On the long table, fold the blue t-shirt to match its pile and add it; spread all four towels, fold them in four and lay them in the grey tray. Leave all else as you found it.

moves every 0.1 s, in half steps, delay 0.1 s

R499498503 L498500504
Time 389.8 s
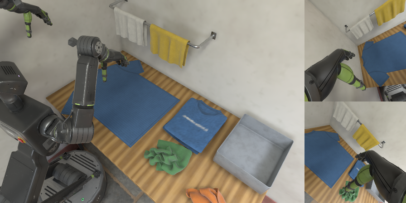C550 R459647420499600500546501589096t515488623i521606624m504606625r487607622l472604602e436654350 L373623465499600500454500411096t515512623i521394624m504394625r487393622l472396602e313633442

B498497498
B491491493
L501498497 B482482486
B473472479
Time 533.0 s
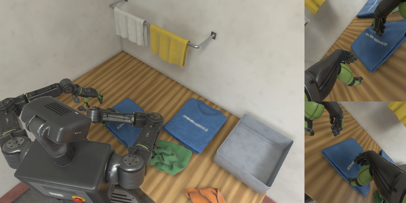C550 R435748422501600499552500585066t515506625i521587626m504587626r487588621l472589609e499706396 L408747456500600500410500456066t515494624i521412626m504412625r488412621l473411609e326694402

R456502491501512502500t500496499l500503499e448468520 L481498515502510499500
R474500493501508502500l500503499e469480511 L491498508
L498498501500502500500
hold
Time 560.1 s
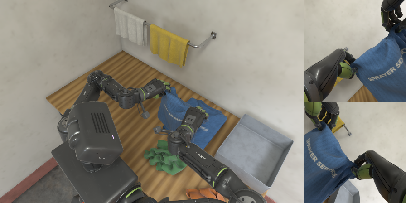C550 R553683385545577546527439575000t522548621i520564626m504560625r487555622l472556609e566639284 L518681419545577546432563462003t512455622i520439626m505436626r487444622l472443609e430685442

B513474526
B510481518
Rm501490496r500499500 B506488512
Rt498525485 B502495505
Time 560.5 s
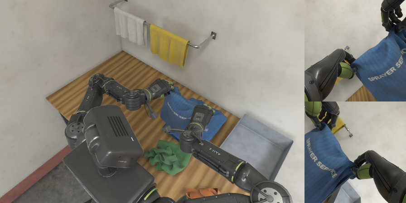C550 R558683388542577548522439576000t522548621i520565627m504560625r487555622l472556609e578639288 L522682420542577548435563458003t512455622i520439626m505436626r487444622l472443609e432685437

hold
hold
hold
hold
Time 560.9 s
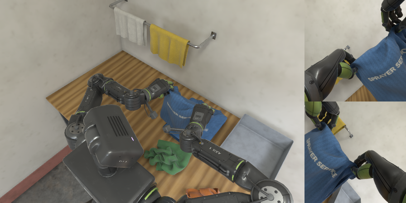C550 R557683388542576548522439576000t522548621i520565627m504559625r487554622l472556609e578639288 L520681420543576548435563458003t512455622i520439626m505436626r487444622l472443609e432685437

hold
hold
hold
hold
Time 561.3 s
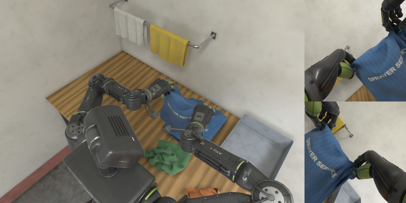C550 R558683388542577548522439576000t522548621i520565627m504559625r487554622l472556609e578640288 L521682420542577548435563458003t512455622i520439626m505436626r487444622l472443609e432685437

hold
R499498498
hold
hold
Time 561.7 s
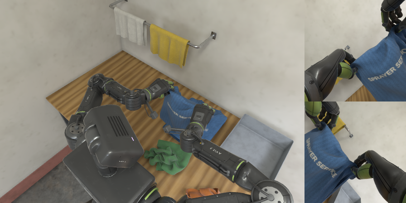C550 R558683388542577548522439576000t522548621i520565627m504559625r487554622l472556609e578640288 L521681420543577548435563458003t512455622i520439626m505436626r487444622l472443609e432685437

hold
hold
hold
hold
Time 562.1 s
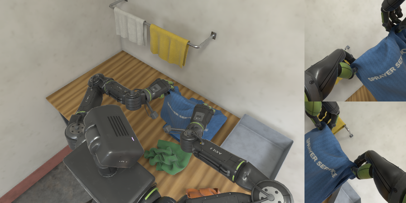C550 R558683388542577548522439576000t522548621i520565627m504559625r487554622l472556609e578640288 L521681420543577548435563458003t512455622i520439626m505436626r487444622l472443609e432685437

hold
hold
hold
hold
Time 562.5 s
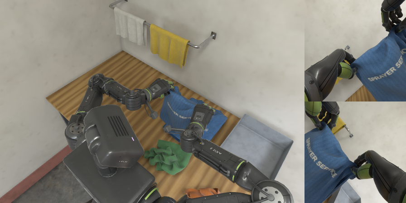C550 R558683388542577548522439576000t522548621i520565627m504559625r487554622l472556609e578640288 L521681420543577548435563458003t512455622i520439626m505436626r487444622l472443609e432685437

hold
hold
hold
R499506498 L501510497
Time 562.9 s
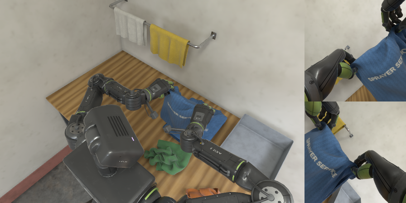C550 R558683388542577548522439576000t522548621i520565627m504559625r487554622l472556609e578640288 L521682420543576548435563458003t512455622i520439626m505436626r487444622l472443609e432685437

R501514497 L502524499
R503518498498500501500 L503530498498500501500
R504518499 L502528499
R506520501 L504528499
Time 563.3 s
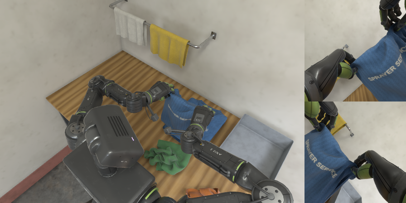C550 R559687388542577548523440577000t522548621i520565627m504559625r487554622l472556609e579642289 L522688420542577548434562457003t512455622i520439626m505436626r487444622l472443609e432688437

R506520501 L506528501
R507520500498500501500 L506528501498500501500
R508520502 L505530504
R508522505e504510509 L506530506
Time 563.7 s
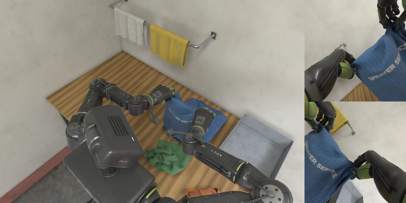C550 R561693389542578547523441577000t522548621i520565627m504559625r487554622l472556609e581645290 L524695421542578547434561457003t512455622i520439626m505436626r487444622l472443609e431693436

R509522506499500503500 L508530505498500501500
R510524508 L509532506
R511524510498500501500 L510530508498500501500e496510498
R512524511498500501500 L509528511498500504500
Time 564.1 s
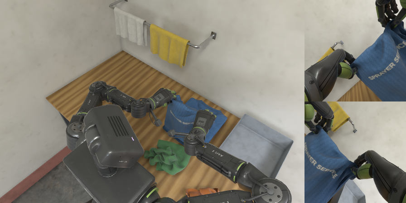C550 R563698391541579546524442578000t522548621i520565627m504559625r487554622l472556609e582648292 L526702422541579546433560456003t512456622i520439626m505436626r487444622l472443609e430696436

R514526515497500502500 L512526514498500504500
R519528521495500503500 L516528518497500502500
R524526525496500505500e503510515 L521526522495500503500
R526528529496500505500e502510518 L525526527495500503500
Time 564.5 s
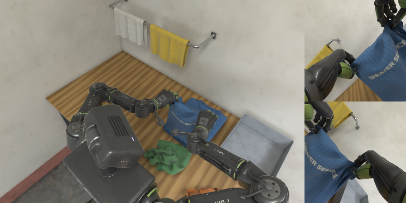C550 R567705395538581544525445580000t522548621i520565627m504559625r487554622l472556609e583651295 L530708426539581544432557455003t512456622i520439626m505436626r487444622l472443609e430698435

R528526532498500504500e501514523 L526524529495500503500t508471484
R529528534497500502500 L526526529495500503500
R529530534495500503500 L527526530495500503500
R528532532496500505500 L527528530496500505500
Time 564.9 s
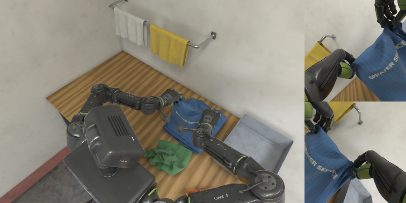C550 R575713404536584541527449582000t522548621i520565626m504559625r487554622l472556609e584654300 L537715434536584540430552452003t512456622i520439626m505436626r487444622l472443609e432700435

R527532530496500505500 L524528530496498505500
R527532530496500505500 L523528528495498503500e513502498
R527532530494500506500 L523530528495500503500
R523534528493500504500e495510532 L523530528495500503500
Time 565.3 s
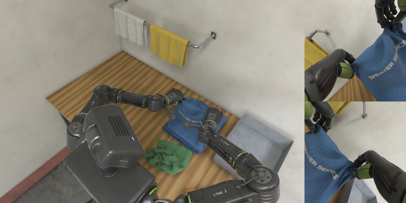C550 R581721410532587537529454584000t522548621i520565626m504559625r487554622l472556609e584658305 L542723441532587537428548450003t512456622i520439626m505436626r487444622l472443609e435701434

R523534528495500503500e495512532 L522530526495500503500
R523532528496500505500 L521530525495500503500
R522534526494500506500 L521530525493500504500
R521534525495500503500 L521530522495500503500
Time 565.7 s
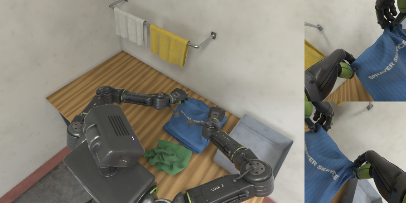C550 R586728416529589534530458586000t522548621i520565626m504559625r487554622l472556609e583661311 L547729446530589534426544448003t512456622i520439626m505436626r487444622l472443609e439703433

R521534525495500503500 L519528521496500505500
R520532523496500505500 L516528521496500505500
R518528520496500505500 L518526520495500503500
R516528518495502503500 L514528517495500503500
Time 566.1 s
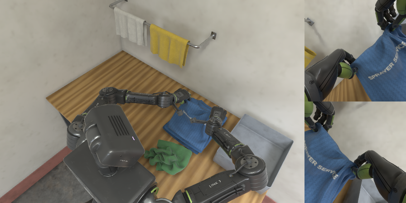C550 R591736421526592530532463587000t522548621i520565626m504559625r487554622l472556609e581665317 L551737451526592530425539447003t512456622i520439626m505436626r487444622l472443609e443704432

R515528519495500503500e493528526 L513526516495500503500
R514528517496500505500 L513526516495500503500
R513526516496500505500 L512524514495500503500
R514526515495500503500 L512522511496500505500e523496495
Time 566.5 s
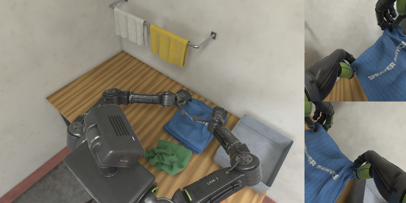C550 R594743425523594526533467589000t522548621i520565626m504559625r487554622l472556609e580670322 L554743454523594526424534445003t512456622i520439626m505436626r487444622l472443609e446705431

R512524514497500502500e489520524 L509522511496500505500e523496495
R510522512497500502500e493528519 L509518511497500502500e520500494
R509522511497500502500i500474490e492526520 L507520510497500502500
R511522510497502502500e489520519 L507520510497498502500
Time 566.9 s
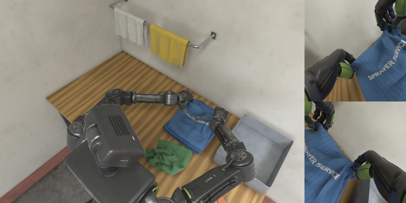C550 R597749428521595524533470589000t524548621i525564627m504559625r487554622l472556609e578674326 L556749457521595523423531444003t512456622i520439626m505436626r487444622l472443609e450705430

R509522511497500502500i498474490l500499500e486518523 L508518509497500502500
R508522509496500505500t496527484m500490495r500499500e486518523 L507518507497500502500
R508518509e489522519 L505516508497500502500
R503510505498500501500 L504510502
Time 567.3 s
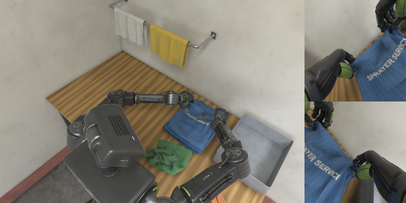C550 R599754431518596521534474590000t524547621i525564627m504558625r487553622l472555609e576678330 L558753459519596521422527444003t512456622i520439626m505436626r487444622l472443609e453706428

hold
hold
hold
hold
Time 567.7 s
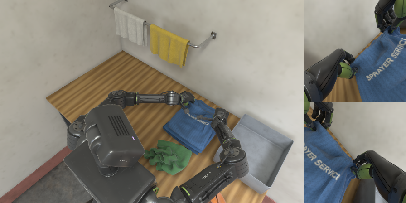C550 R599754431518596521534474590000t524547621i525564627m504558625r487553622l472555609e576678330 L558753459519596521422528444003t512456622i520439626m505436626r487444622l472443609e453706428

hold
hold
R495498496
hold
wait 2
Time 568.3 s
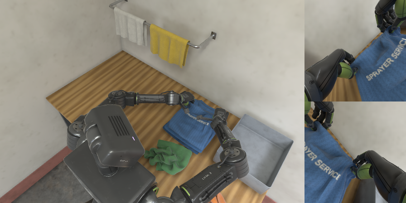C550 R598754431518596521534474590000t524547621i525564627m504558625r487553622l472555609e576678330 L558753459519596521422528444003t512456622i520439626m505436626r487444622l472443609e453706428

R501504497495500503500 L500502500496500505500
R502506499493500507500e486498523 L501506502491500508500
R503506501491500508500e485504522 L502506503489500509500e514490493
R503506501490500507500 L502506503491500508500
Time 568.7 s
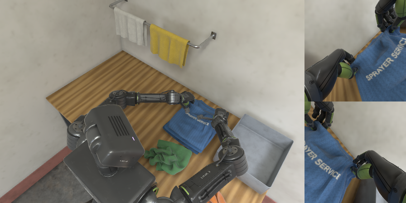C550 R599755431514598516535480591000t524547621i525564627m504558625r487553622l472555609e574678333 L559754459515598516421521442003t512456622i520439626m505437626r487444622l472443609e456704428

R501506502490502507500 L501508502490500511500i499521491
R501502502491502508500 L501504502490500511500
R500508500489500509500 L503504501491500508500
R502508499489500509500 L503506501491498508500m500513495
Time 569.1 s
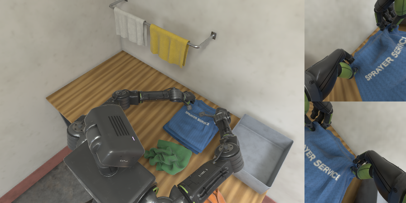C550 R599757431509599510537487592000t524547621i525564627m504558625r487553622l472555609e572681336 L559756460508599510420512441003t511456622i517439625m504437626r487444622l472443609e461703426

R502508499490500507500 L501506502491498508500
R502506499492500505500 L498506501491500508500
R499504498493500504500 L498504501r500501500
L499500498
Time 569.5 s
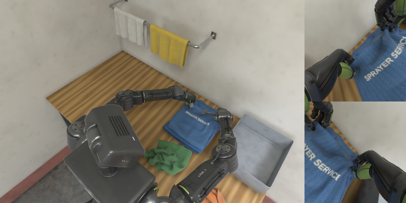C550 R600759431503600503537497593000t524547621i525564627m504558625r487553622l472555609e569686338 L559758460502600503420503441003t511456622i517439625m504437626r487445622l472443609e465702424

R498498497500500500500 L498498497500500500500
R498498497
hold
R498498497 L497498499
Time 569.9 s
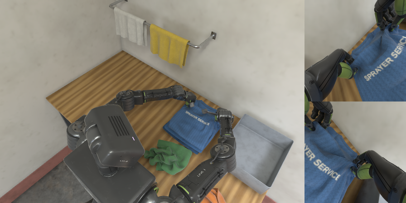C550 R600759432503600503537497593000t524547621i525564627m504558625r487553622l472555609e569686338 L559758460502600503420503441003t511456622i517439625m504437626r487445622l472443609e465702424

R496490498504500495500 L497490499505500497500
R495480496509500492500 L496482498509500492500
R496476493511500491500 L495476496511500491500e483494511
R496474493511500491500e513482484 L496474498511500491500e485492510
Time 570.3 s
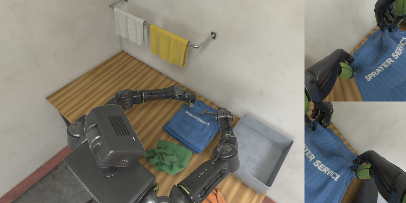C550 R600755432508599509536489593000t524547621i525564627m504558625r487553622l472555609e571681336 L559754460507599509420511441003t511456622i517439625m504437626r487445622l472443609e461702426

R495472496512500490500e516488480 L498470497514500488500
R495472496514500488500e516492480 L498472497514500488500i503522491
R495466496517500486500e518494476 L499468498515500486500
R495462496519500485500e520502472 L500464500516500485500
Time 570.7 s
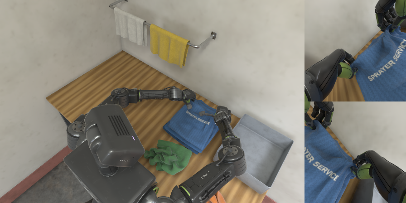C550 R600750432516597518535477591000t524547621i525564627m504558625r487553622l472555609e575678331 L560749461516597518421523443003t512456622i521439626m504437626r487445622l472443609e456701428

R496462498519500485500e519510471 L500464500518500484500
R497460499521500484500e517514475 L501462502520500482500
R500458500520500482500e514520474 L501460502520500482500e492512503
R504452502521500481500e512522478 L503452505521500481500e487506502
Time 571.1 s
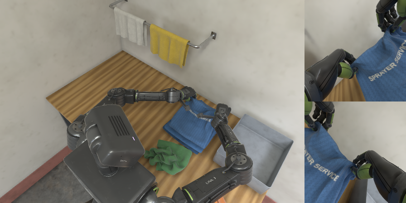C550 R600742432528591532531460586000t523548621i525564627m504558625r487553622l472555609e580681324 L561741462527591531425541447002t513456622i522439626m504437627r487445622l472443609e452703430

R506452506521500481500 L505452508521500481500
R507460507520500482500 L507460510520500482500m500514494r500501500l500501500
R509468511521500484500 L510470512520500482500
R510480512519500485500t497526485 L512480514519500485500
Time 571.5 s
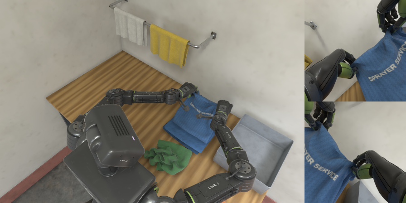C550 R603733435539581545525444579000t523548621i525564627m504558625r487553622l472555609e581686320 L563732465539581545432558455002t513455622i522439626m503437627r487445622l472444609e450705429

R513492516514500488500 L514492515514500488500
R515498519511500491500 L518496520511500491500
R517500522509500492500 L517502522509500492500t507471484
R520502523507500493500 L519504521507500493500
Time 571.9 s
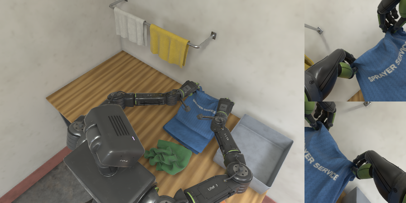C550 R606732439544574551520436574000t523548621i525564627m504559625r487553622l472555609e579693322 L567731469544574551436566460002t513455622i522439626m503436627r487445622l472444609e453709427

R520504523507500493500 L520504523507500493500
R518506520507500496500 L518504520506500494500
R509504511505500497500 L509504511
hold
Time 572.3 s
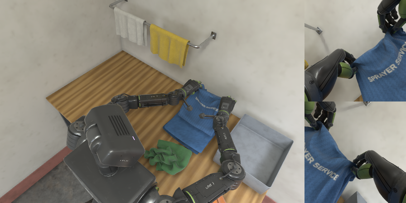C550 R611734444547570554518433572000t523548621i525564627m504559625r487553622l472555609e576698326 L571733474547570553439569463002t513455622i522439626m503436627r487445622l472444609e458711424

L496496498502500499500
R498494497
R499496498
hold
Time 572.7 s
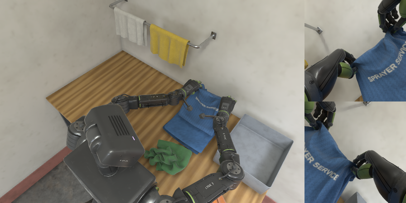C550 R611734444547570554518432572000t523548621i525564627m504559625r487553622l472555609e576698326 L571733474547570554439570463002t513455622i522439626m503436627r487445622l472444609e458711424

hold
L499496498
hold
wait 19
R498506497e495502508 L499506498
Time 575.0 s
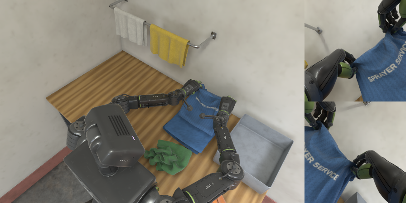C550 R611734444547570554518432571000t523548621i525564627m504559625r487553622l472555609e576698326 L571733474547570554439570463002t513455622i522439626m503436627r487445622l472444609e458711424

R498514497 L498516497
R499518498 L498520497
R499520498 L496518498
R496520498 L496520498e507508493
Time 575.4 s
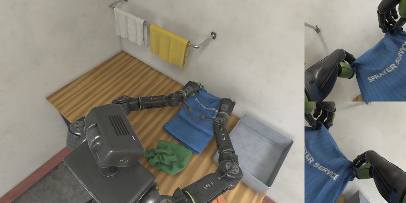C550 R611739444547570554518432572000t523548621i525564627m504559625r487553622l472555609e574700327 L571738473547570554439570463002t513455622i522439626m503436627r487445622l472444609e458713423

R495518496 L497520495e507508493
R495516496 L497516495501500497500e505510492
R494516494 L496516493
R491514489 L491516489500500500500
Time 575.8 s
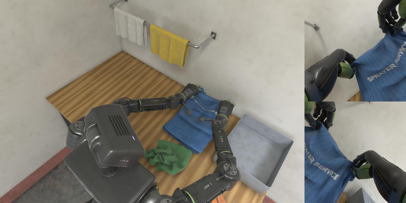C550 R610743443547570554518432572000t523548621i525564627m504559625r487553622l472555609e573704327 L571742473548569554439570463002t513455622i522439626m503436627r487445622l472444609e458715422

R487512484499502503500 L486514483498500501500
R481510479 L480510477497500502500
R475512473497500502500 L475510473
R477512472495500503500 L474512474496500505500
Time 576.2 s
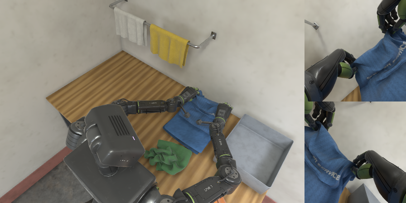C550 R606746439546571553519434573000t523548621i525564627m504559625r487553622l472555609e575705323 L567746468547571552438569462002t513455622i522439626m503436627r487445622l472444609e454718422

R478512474492500505500e512488485 L475514473493500507500
R476516475489500509500e512478490 L478516474489500509500
R480516477487500513500e511474495 L479518475486500512500
R482518480483498514500e508472502 L482516480483500514500
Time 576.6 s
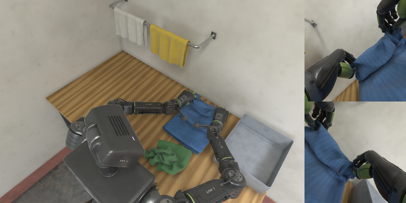C550 R602750434541578548524440577000t523548621i525564627m504559625r487553622l472555609e578702320 L563749463542578547434562457002t513455622i522439626m503436627r487445622l472444609e449718424

R486516485483498514500 L486516485484500515500r500501499
R491512489483500514500 L489512490485500514500
R494510494483500514500 L492510491484500515500
R495508496484500513500 L496506493484500513500
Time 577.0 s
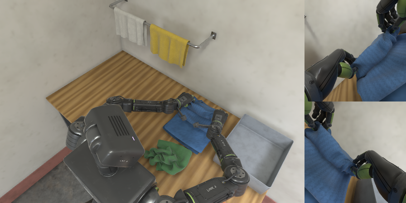C550 R600754431532588536529455584000t523548621i525564627m504558625r487553622l472555609e579695321 L560753460532588536428547449002t513455622i522439626m503437627r487446621l472444609e450713426

R495508496486500512500 L497508495484500513500
R495506496486500512500t497527484 L496506498486500512500t507470483
R498504497486500512500 L496504498488500510500
R499504498488500510500 L498504497489500509500
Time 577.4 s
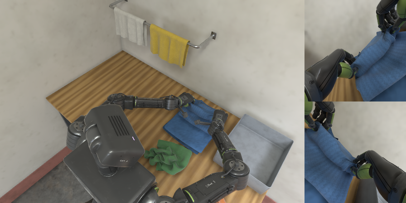C550 R599756431524593527533466588000t523547621i525564627m504558625r487553622l472555609e578689325 L559755460525593527424536445003t513456622i522439626m503437626r487446621l472444609e452710427

R497504499489500509500 L498504497489500509500
R498504497490500507500 L499502498489500509500
R499500498490500507500 L497502499491500508500e516482502
R499500498m501490496 L499502498494502506500
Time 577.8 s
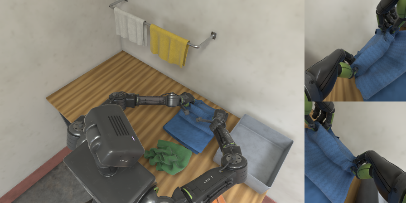C550 R599757431519596522534473590000t523547621i525564627m504558625r487553622l472555609e576684329 L559756459519596521423528443003t513456622i522439626m503437626r487446621l472444609e454707427

hold
hold
hold
Ri495474490l500499500
hold
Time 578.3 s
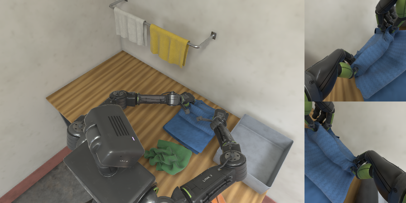C550 R599757431518596521535474590000t522547621i521564627m504557625r487553622l472555609e576683329 L559756459518596520422527444003t513456622i522439626m503437626r487446621l472444609e455706428

hold
hold
hold
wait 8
R493498490 L492502491
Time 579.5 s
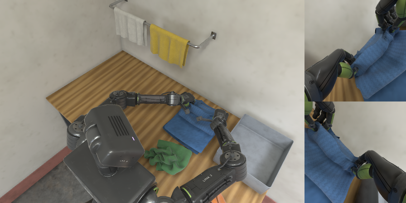C550 R599757431518596521534474590000t521548621i518563627m504557625r487553622l472554609e576683329 L559755459519596520422527444003t513456622i522439626m503437626r487446621l472444609e455706428

R487498484 L486502485
R485498484 L485500484
R484500482 L484500482
R482500480 L481502482
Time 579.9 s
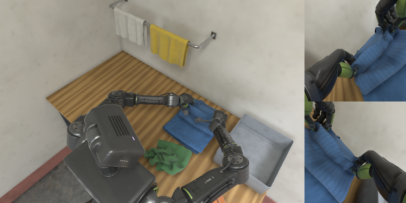C550 R596757428518596521534474590000t521548621i517564627m504557625r487553622l472554609e578684326 L557755457519596521422527444003t513456622i522439626m503437626r487446621l472444609e452707428

R481498479e507496486 L479502478
R480498477e507494486 L477500477
R479498475 L476500475
R477498472 L475500473
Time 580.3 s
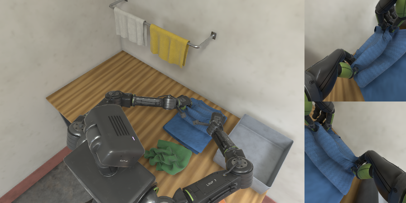C550 R592757423518596521535474590000t521548621i517563627m504557625r487553622l472554609e580683322 L552756451519596521422527444002t513456622i522439626m503437626r487446621l472444609e447708429

R474498471 L475500473
R474498471 L474498471
R474498471 L473500473
R474500471 L474500471
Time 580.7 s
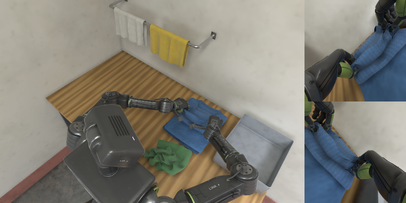C550 R586756417518596521535474590000t521548621i517563627m504557625r487553622l472554609e583684317 L547756446519596521422527444002t513456622i522439626m503437626r487446621l472444609e442710430

R477500472 L474500474e485500503
R477500472 L475500473e485498503
R478498474 L476500475501500502500e487502502
R479498478 L479500475e488504500
